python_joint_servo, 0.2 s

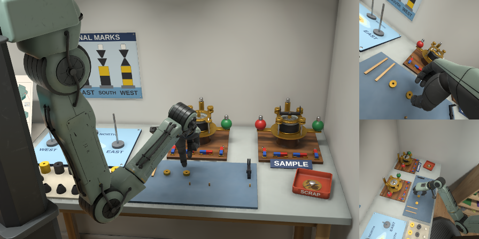R joints 7 1 119 22 -90 -33, 530 35 85, 0 0 -100, 85 52 0, 36, tips 20 28 148, 31 84 150, 8 84 150, -13 48 80. Torso joints 666. Base. Camera -397 -781 878, 66 59 -46, 64 -76 -6
arm.servo_j([0.131, 0.017, 2.086, 0.392, -1.570, -0.575])
arm.gripper.move(0.036)
arm.move_thumb(0.020, 0.028, 0.148)
arm.move_index(0.031, 0.084, 0.150)
arm.move_middle(0.008, 0.084, 0.150)
arm.move_ring(-0.013, 0.048, 0.080)
torso.move(0.666)
base.move(0.000, 0.000, 0.000)

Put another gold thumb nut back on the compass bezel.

arm.servo_j([0.132, 0.009, 2.063, 0.392, -1.542, -0.587])
arm.move_middle(0.008, 0.083, 0.150)
